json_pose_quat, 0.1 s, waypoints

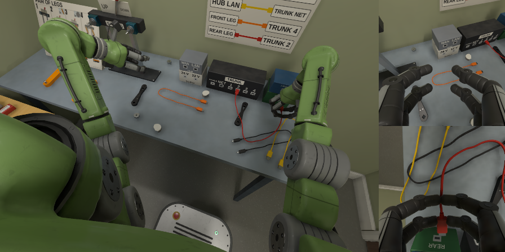R 619 -189 845, 0 -1 -100, -15 99 -1, 0, tips 19 -8 130, 18 5 130, -18 14 129, -18 -14 130. L 544 386 1010, 70 -30 -64, -39 -92 0, 30, tips 18 23 146, 18 -23 146, -18 -24 147, -18 23 147. Base. Camera 99 25 1400, 50 19 -84, 35 -94 0
{"right": {"position": [0.619, -0.189, 0.845], "rotation": [0.001, 0.076, -0.997, 0.003], "gripper": 0.000, "thumb": [0.019, -0.008, 0.130], "index": [0.018, 0.005, 0.130], "middle": [-0.018, 0.014, 0.129], "ring": [-0.018, -0.014, 0.130]}, "left": {"position": [0.544, 0.386, 1.010], "rotation": [0.084, 0.888, -0.180, 0.414], "gripper": 0.030, "thumb": [0.018, 0.023, 0.146], "index": [0.018, -0.023, 0.146], "middle": [-0.018, -0.024, 0.147], "ring": [-0.018, 0.023, 0.147]}, "base": [0.000, 0.000, 0.000]}

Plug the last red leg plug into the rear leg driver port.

{"right": {"position": [0.627, -0.186, 0.806], "rotation": [-0.001, 0.034, -0.999, 0.002], "thumb": [0.018, 0.010, 0.117], "index": [0.018, -0.020, 0.109], "middle": [-0.018, -0.011, 0.112], "ring": [-0.018, 0.012, 0.112]}, "left": {"position": [0.544, 0.387, 1.010], "rotation": [0.082, 0.888, -0.181, 0.414], "index": [0.018, -0.024, 0.146]}}
